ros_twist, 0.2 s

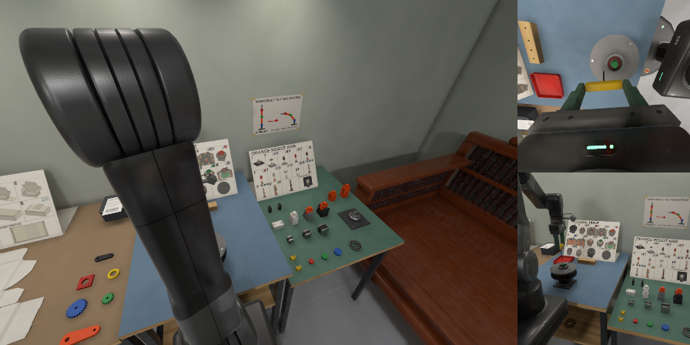R 404 29 227, 1 0 -100, -98 -19 -1, 71. Base. Camera -86 -29 740, 77 -27 -58, -33 -94 0

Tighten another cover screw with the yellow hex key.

twist: {linear: {x: -0.169, y: 0.098, z: 0.002}, angular: {x: -0.01, y: -0.01, z: 2.18}}
gripper: {position: 0.061}
cmd_vel: {linear: {x: 0.000, y: 0.000}, angular: {z: 0.00}}
